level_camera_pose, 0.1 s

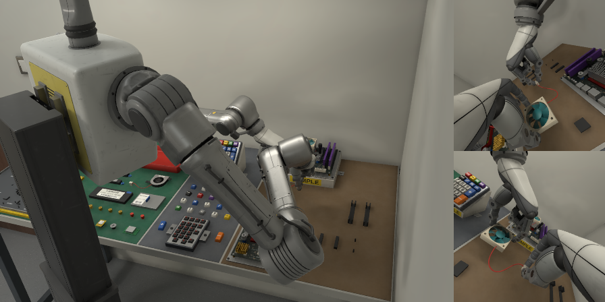R 173 775 1085, 3 100 7, 37 -7 92, 0, tips 17 41 134, 17 59 135, 7 48 68, -11 47 60. L 104 774 1166, 2 100 -1, -94 2 35, 35, tips 13 -14 134, 17 -83 135, 7 -48 68, -11 -47 60. Base. Camera 880, -4 51 86, 100 7 0
R543694521503600507537493592000t500500500i500500500m500500500r500500500 L526694541502600499406502535035t500500500i500500500m500500500r500500500 B500500500

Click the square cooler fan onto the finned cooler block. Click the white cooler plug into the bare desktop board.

R537693511502600506537493593001t505519492i503482492 L524692533502600499406502535020t502478497i502521496r499501500
